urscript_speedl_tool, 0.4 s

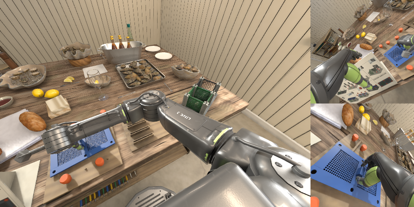R -345 495 236, 0 100 1, -54 -1 84, 22, tips 15 22 124, 15 73 125, 6 44 74, -10 40 66, -22 39 60. L -512 222 48, 0 100 1, 42 1 -91, 96, tips 15 12 123, 21 -106 124, 4 -106 125, -13 -107 122, -28 -104 102. Base. Camera 545, 0 71 71, 100 0 0

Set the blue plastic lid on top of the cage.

speedl(in_tool([0.001, 0.000, 0.005, 0.00, 0.00, 0.00]), a=5) # right
rq_move(253) # right
set_thumb([0.000, 0.021, -0.002]) # right
set_index([0.000, -0.021, -0.002]) # right
set_middle([0.000, 0.000, 0.000]) # right
set_ring([0.000, 0.000, 0.000]) # right
set_little([0.000, 0.000, 0.000]) # right
speedl(in_tool([0.000, 0.000, 0.000, 0.00, 0.00, 0.00]), a=5) # left
rq_move(0) # left
set_thumb([0.000, 0.000, 0.000]) # left
set_index([0.000, 0.000, 0.000]) # left
set_middle([0.000, 0.000, 0.000]) # left
set_ring([0.000, 0.000, 0.000]) # left
set_little([0.000, 0.000, 0.000]) # left
set_base([0.000, 0.000, 0.000])
